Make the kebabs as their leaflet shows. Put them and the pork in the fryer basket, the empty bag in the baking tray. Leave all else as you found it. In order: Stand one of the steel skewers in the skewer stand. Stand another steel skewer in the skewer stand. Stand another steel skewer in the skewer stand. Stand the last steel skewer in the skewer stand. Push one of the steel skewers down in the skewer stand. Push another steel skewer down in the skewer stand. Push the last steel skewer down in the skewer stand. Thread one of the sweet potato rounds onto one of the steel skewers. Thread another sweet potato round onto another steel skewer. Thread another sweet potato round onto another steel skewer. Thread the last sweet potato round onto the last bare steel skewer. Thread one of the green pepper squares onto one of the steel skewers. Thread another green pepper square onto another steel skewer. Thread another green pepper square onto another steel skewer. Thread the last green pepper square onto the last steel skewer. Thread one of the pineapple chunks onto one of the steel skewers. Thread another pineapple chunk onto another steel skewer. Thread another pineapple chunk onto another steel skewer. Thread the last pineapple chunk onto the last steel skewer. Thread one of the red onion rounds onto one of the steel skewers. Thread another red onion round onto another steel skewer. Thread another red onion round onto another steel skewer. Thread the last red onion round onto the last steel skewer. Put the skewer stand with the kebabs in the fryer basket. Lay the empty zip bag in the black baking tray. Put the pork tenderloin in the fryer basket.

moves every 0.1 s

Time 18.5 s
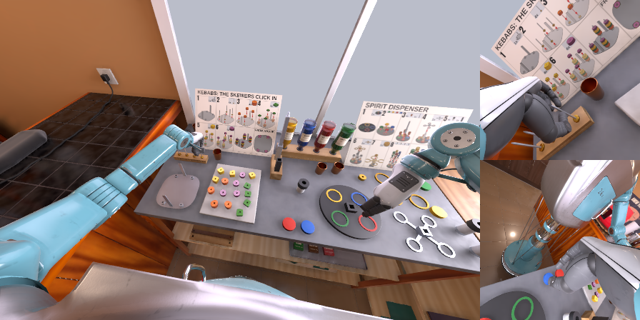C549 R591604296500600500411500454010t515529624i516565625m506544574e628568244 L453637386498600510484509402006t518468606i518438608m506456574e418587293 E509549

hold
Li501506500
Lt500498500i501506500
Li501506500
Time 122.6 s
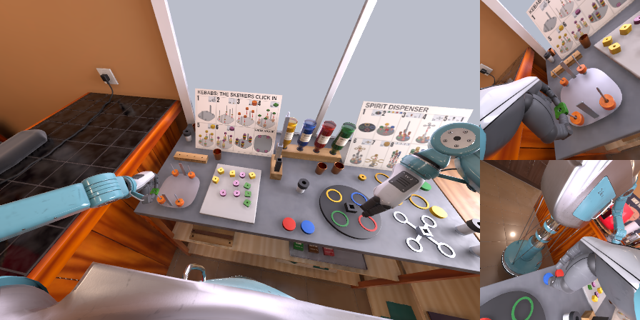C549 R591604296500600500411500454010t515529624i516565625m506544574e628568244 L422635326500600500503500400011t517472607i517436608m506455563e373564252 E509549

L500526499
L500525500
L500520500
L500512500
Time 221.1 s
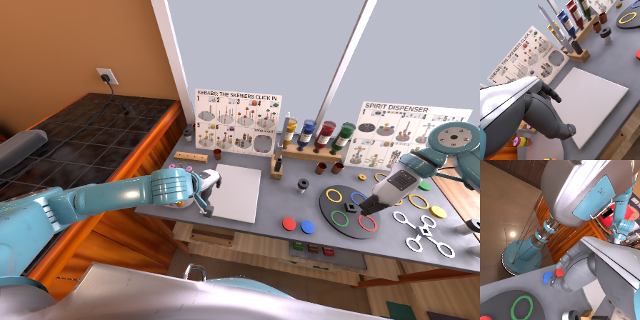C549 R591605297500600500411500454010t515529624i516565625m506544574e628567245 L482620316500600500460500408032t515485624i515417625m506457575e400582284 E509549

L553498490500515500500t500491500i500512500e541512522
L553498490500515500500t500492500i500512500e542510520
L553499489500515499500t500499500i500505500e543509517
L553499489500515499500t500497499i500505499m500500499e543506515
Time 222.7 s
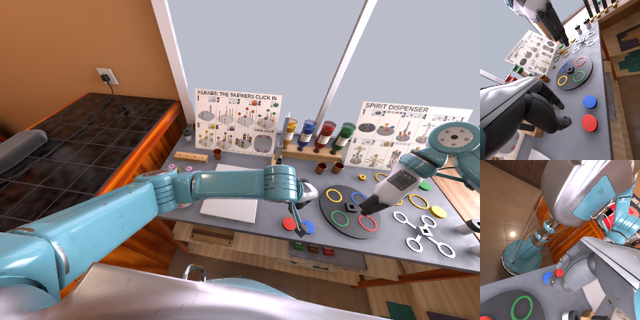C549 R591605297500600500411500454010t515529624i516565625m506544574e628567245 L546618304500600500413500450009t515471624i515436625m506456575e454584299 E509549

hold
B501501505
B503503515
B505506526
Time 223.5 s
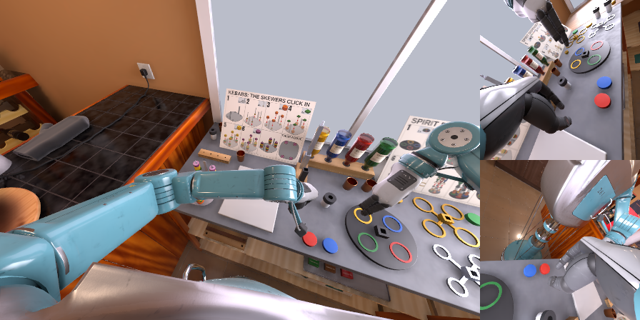C549 R591605297500600500411500454010t515529624i516565625m506544574e629567241 L546618304500600500413500450010t515471624i515436625m506456575e456584300 E509549

B511515566
B512517571
B513518575
B513518577
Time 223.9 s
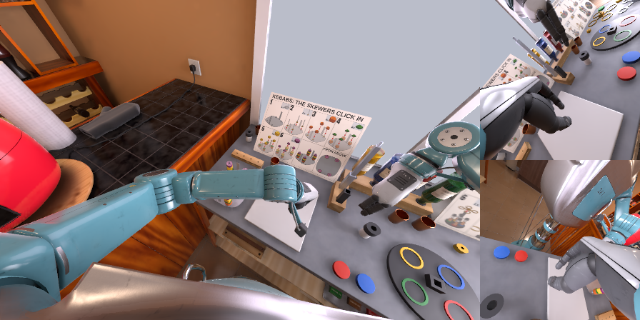C549 R591605297500600500411500454010t515529624i516565625m506544574e629567240 L546618304500600500413500450010t515471624i515436625m506456575e457584300 E509549

B513518578
B513518577
B513518575
B512517572
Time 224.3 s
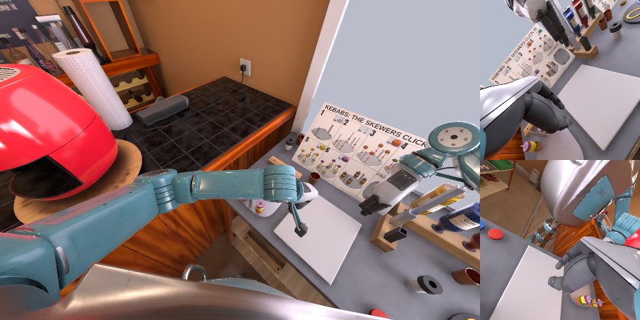C549 R591605297500600500411500454010t515529624i516565625m506544574e629567241 L546618304500600500413500450010t515471624i515436625m506456575e457584300 E509549

B512516567
B511514561
B509512554
B508511546
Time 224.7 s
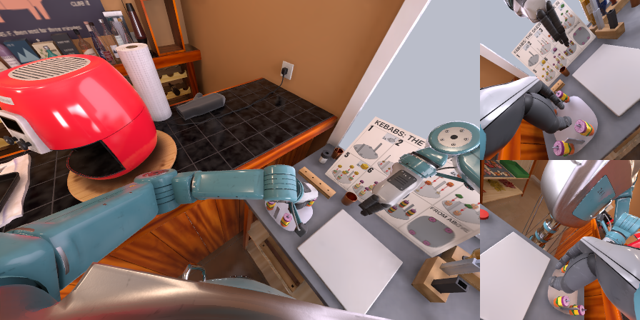C549 R591605297500600500411500454010t515529624i516565625m506544574e629567242 L547618304500600500413500450010t515471624i515436625m506456575e456584299 E509549

B506509537
B505506527
B503503516
B501501506
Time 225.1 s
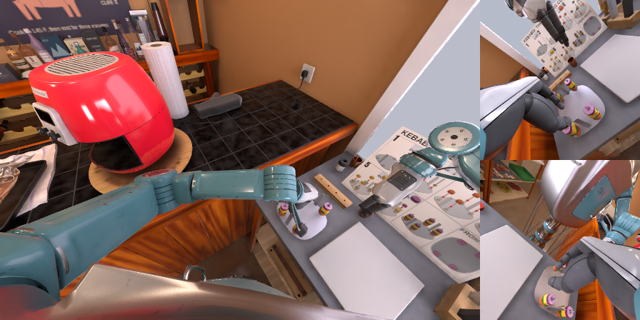C549 R591605297500600500411500454010t515529624i516565625m506544574e628567245 L547618304500600500413500450010t515471624i515436625m506456575e454584299 E509549

hold
hold
hold
hold
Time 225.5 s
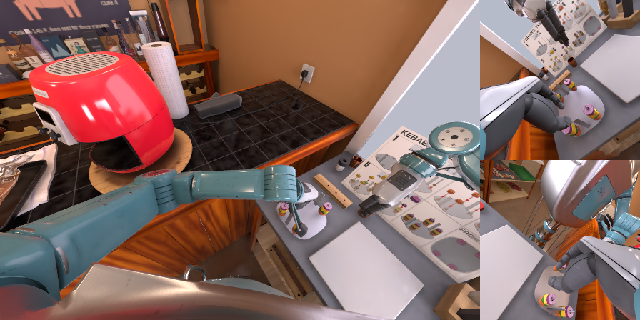C549 R591605297500600500411500454010t515529624i516565625m506544574e628567245 L546618304500600500413500450010t515471624i515436625m506456575e454584299 E509549

R495507510
R490515522500499500500e490504521
R485522533500498500500e483507532
R483526538500498500500e475512536
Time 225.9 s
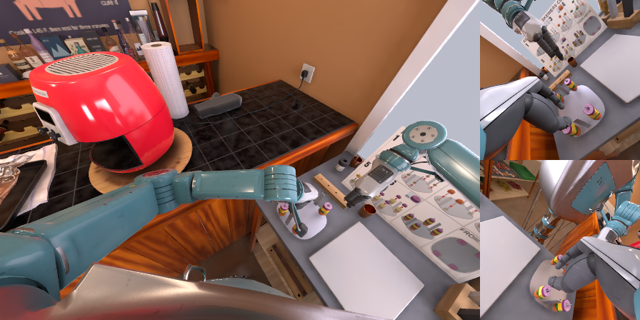C549 R586612307500600500412500452010t515529624i516565625m506544574e624569253 L546618304500600500413500450010t515471624i515436625m506456575e454584299 E509549

R482528539500498500500e470512537
R483526537501498499500 L500502500
R486522529501498499500 L498511499
R490519521 L497521500
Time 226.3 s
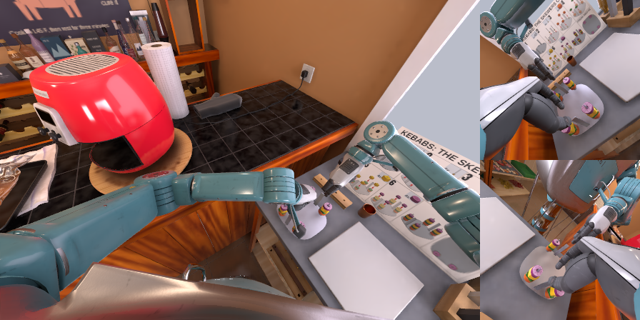C549 R580622321500600499414499449010t515529624i516565625m506544574e611573267 L546621304500600500413500450010t515471624i515436625m506456575e453585299 E509549

R495520512 L497525500500499500500
R498521505 L498525500
R499522501 L500522500
R499520500 L500518500
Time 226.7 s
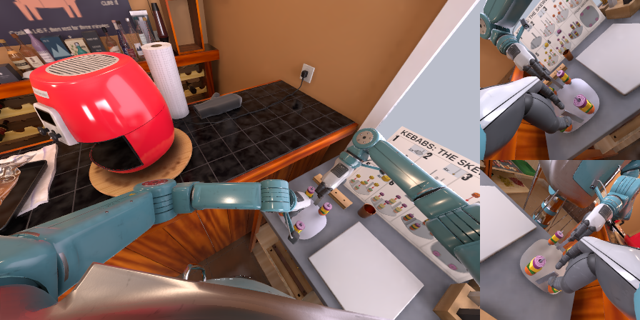C549 R579631323500600500414500450010t515529624i516565625m506544574e607576271 L546631304500600500414500449010t515471624i515436625m506456575e452589296 E509549

R500513500 L500511500
hold
hold
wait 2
Rt500503500i500497500 Lt500498500i500502500
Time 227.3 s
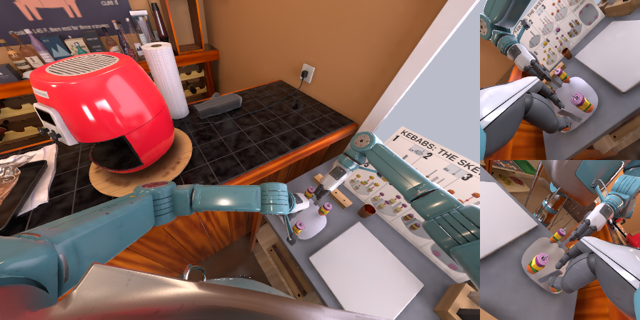C549 R579633323500600500414500450010t515529624i516565625m506544574e606577271 L545633304500600500414500449010t515471624i515436625m506456575e451590295 E509549

Rt500505500i500495500 Lt500495500i500504500
Rt500505500i500495500
Rt500505500i501494500 Lt500496500i500504500
Rt500504500i501495500 Lt500496500i500504500
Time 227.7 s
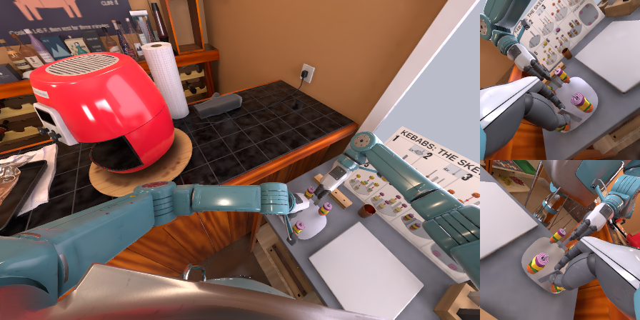C549 R579633323500600500414500450001t515535624i516558626m506544574e606577271 L545633304500600500414500449003t515466624i516440625m506456575e451590295 E509549

Rt500504500i501494500 Li500504500
Rt499504500i500494500 Lt500496500i501505500
Rt499505500i500495500 Lt500496500i501505500
Rt500505500 Lt500496500i501505500
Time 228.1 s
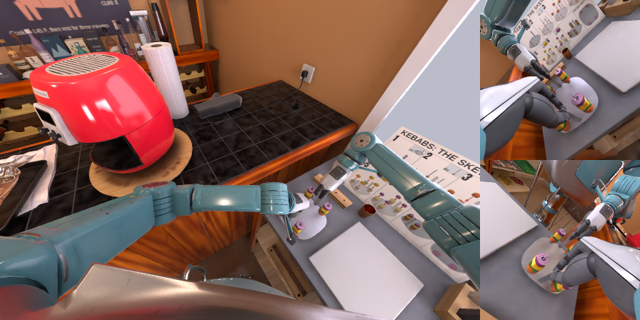C549 R579633323500600500414500450000t515539625i516554626m506544574e606577271 L546633304500600500414500449000t515461624i516444626m506456575e451590295 E509549

Rt501507498i502491497 Lt500496500i500500499
Rt503522490i505476489m500500497 Lt500496500i500499499
Rt505534481i508464478 Lt501487495i502516494m500500498
Rt505537478i508461475m500500497 Lt503474487i506531486m500500497
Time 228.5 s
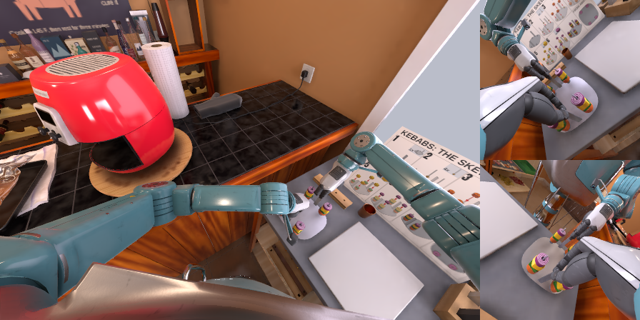C549 R579633323500600500414500450000t515540624i517551625m506544572e606577270 L546633304500600500414500449000t515458624i516445625m506456574e452590295 E509549

Rt506538478i509461475m500500497 Lt505465478i509540476m500500497
R500498500t505537478m500500497 L500499500m500500497
R500491500m500500497 L499492499t505464479m500500497
R500483500m500500497 L500483499m500500497
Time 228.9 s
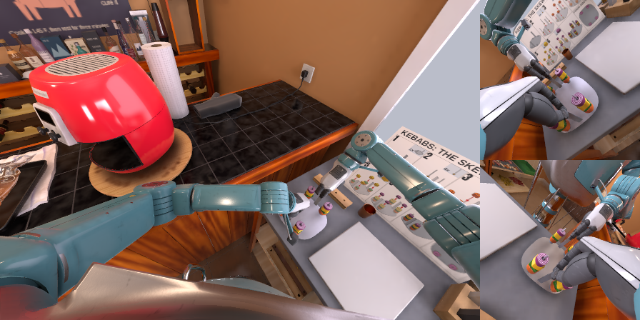C549 R578631323500600500414500450000t515541624i516552626m506544568e606576270 L545631304500600500414500449000t515458624i516447625m506456570e451590295 E509549

R500477500 L500477500m500500497
R501475500m500500497 L500475500
R500472500 L500472500m500500497
R500466500m500500497 L500467498e505486511
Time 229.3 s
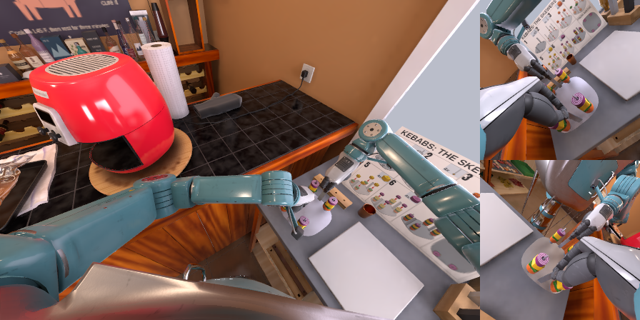C549 R579621323500600500414500450000t515541624i516552626m506544565e608574270 L545621304500600500414500449000t515458624i516447625m506456566e452587297 E509549

R501460499e512480502 L500460498t505464478m500500497e507483513
R501457498e516472502 L501457497e509482512
R502455497m500501499e514472502 L501455497e511481511
R501454497e511473502 L501455497m500499498e512480510
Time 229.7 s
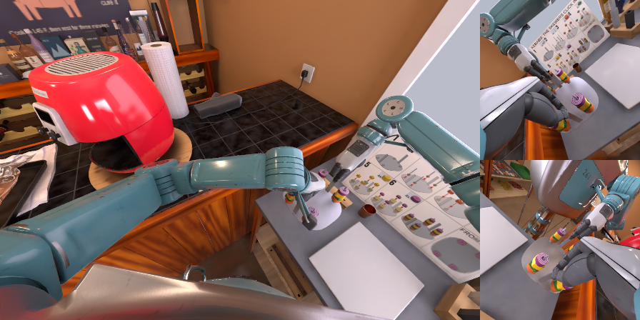C549 R579602322500600500414500450000t515541624i516552626m506544563e614564271 L546602303500600500414500449000t515458623i516447625m506456564e456579302 E509549

R501455497e509472502 L500455497e512479510
R501455497e509469502 L501455496e513477509
R502455495e508471500 L501455495499501501500e512470512
R503455493e509471498 L502456493e508458516
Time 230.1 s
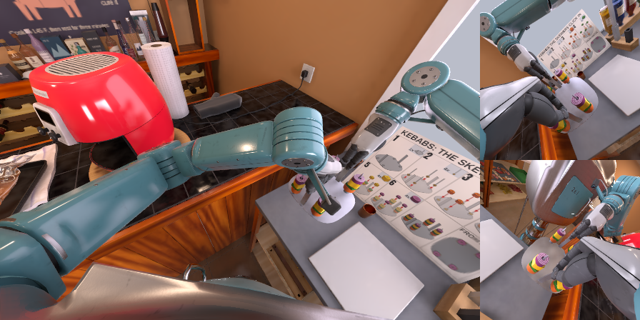C549 R579584320500600500414500450000t515541624i516552626m506545563e618552271 L546584301500600500414500450000t515458623i516447625m506455563e461569307 E509549

R504457490500501500500e509475495 L503458491500502500500e505451516
R505459488500502500500e509477492 L503460489500502500500e505452512
R504466488e508479492 L502467490e503458508
R504476491500501500500e506485494 L502476492500501500500e501468505
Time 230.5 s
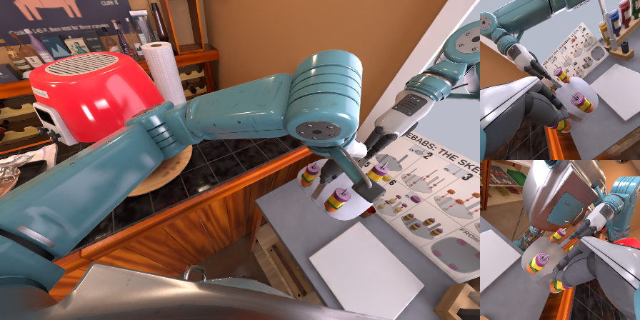C549 R581569316500600500413500451000t515541624i516552626m506545563e621542268 L548569297500600500413500451000t515458623i516447625m506455563e463549312 E509549

R502487496e503493497 L501487496e500482502
Le499494501
hold
hold
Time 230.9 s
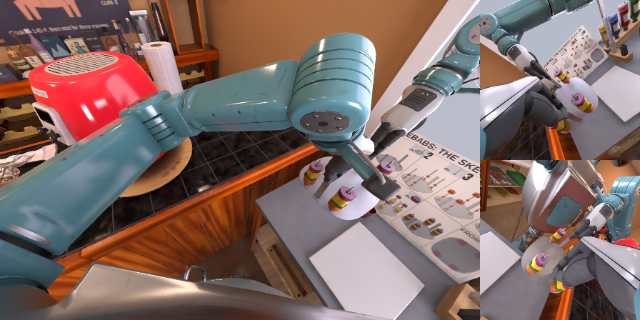C549 R581567315500600500412500452000t515541624i516552626m506545563e622540267 L548566296500600500412500452000t516458623i516447625m506455563e464545312 E509549

E502500
E516496
E543488
E576479
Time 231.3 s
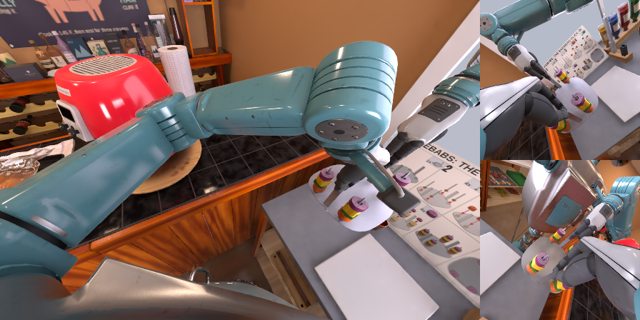C547 R590567306500600500408500461000t515541624i516552626m506545563e625541254 L555567291500600500408500461000t516458623i516447625m506455563e472545316 E515547

E607471
E630465
E641461
L499500501500500501500 E638462
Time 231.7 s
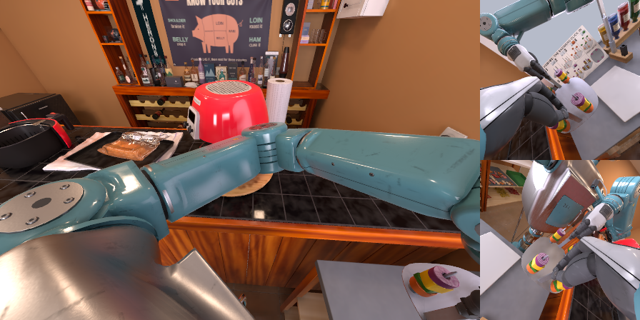C538 R617570246500600500401500516000t515541624i516552626m506545563e620544184 L579570252500600500401500516000t516458623i516447625m506455563e522548317 E546538

Rt505536478i509461475 Lt505465478i509537476 E623466
Rt505535478i509462475 Lt505466478i509536476 E597473
Rt506535479 Lt505465479i509537476 E563483
Lt505466479i509536476
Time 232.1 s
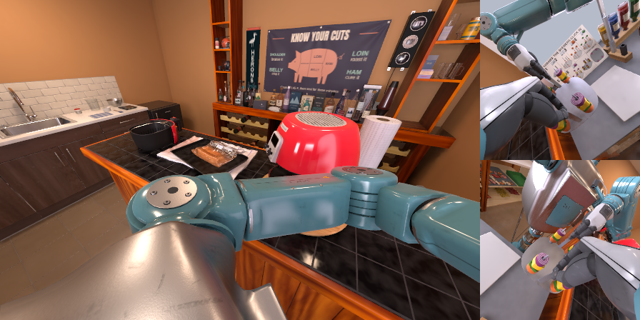C532 R615573199500600500415500553000t515541623i517552626m506545563e593547140 L583573219500600500416500554000t516458623i516447625m506455563e556551300 E570532

hold
Rt505535479
hold
Rt505534479
Ri509463475
hold
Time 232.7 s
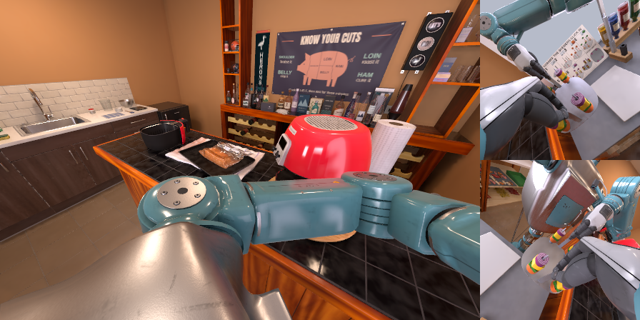C531 R614573196500600500417500556000t515541623i517551625m506545563e591547138 L582573217500600500417500556000t516458623i516447625m506455563e558551299 E571532

Rt505535479i509462475 B495503500
B485511500
Li508537476 B474521499
Lt504465479 B464529499
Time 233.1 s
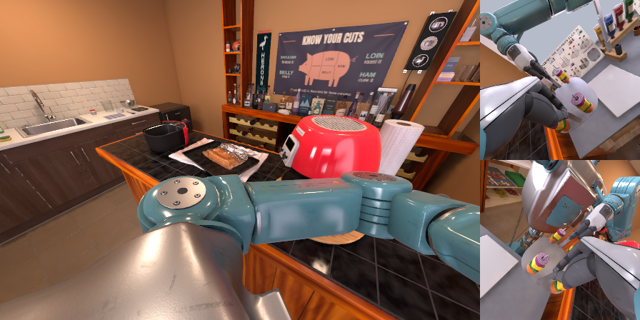C531 R614573196500600500417499556000t515541623i517552625m506545563e592547137 L582573217499600500417499556000t516458623i516447625m506455563e559551298 E571532

Rt505536480 B459533500
B459532500
L501500500 B464528499
R503500498500501500500 B474521499
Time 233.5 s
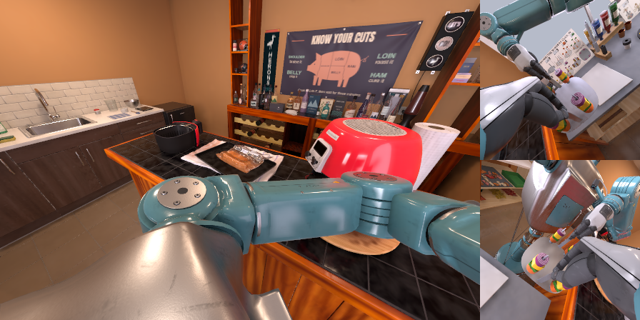C532 R614573196500600500417500556000t515541623i517552625m506545563e593547137 L582573217500600500417500556000t515458623i517447625m506455563e560551298 E571532

B486511500
B496504501
B497505503
B493513505
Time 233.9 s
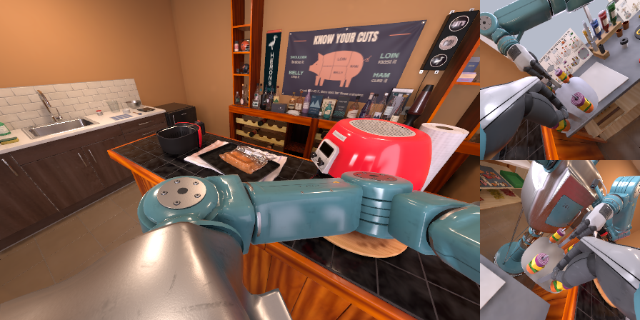C531 R614574196499600500417499556000t515541623i517552625m506545563e589547138 L582573217499600500417499556000t515458623i517447625m506455563e557551299 E571532

B487521508
B482529510
B477535513
B474540515
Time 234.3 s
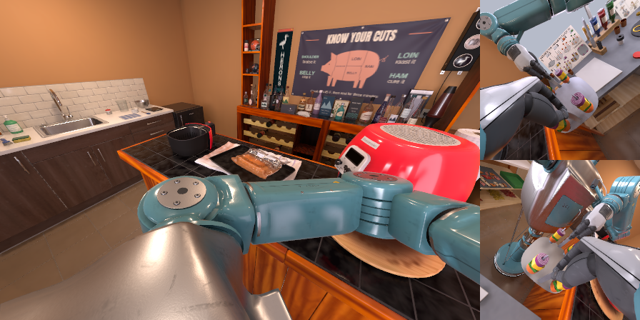C531 R614573196499600500417499556000t515541623i517552625m506545563e592547135 L582573217500600500417500556000t515458623i517447625m506455563e560551297 E571532

B471545517
B468549518
B466553519
B465555520
